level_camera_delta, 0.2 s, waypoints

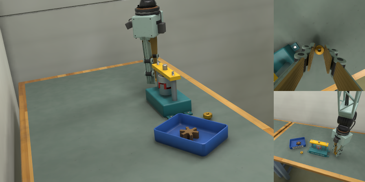R 16 452 1353, -1 100 0, 37 0 93, 27. Camera 510, -3 35 94, 100 10 0

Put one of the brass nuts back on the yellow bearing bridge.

R500450490500491499491
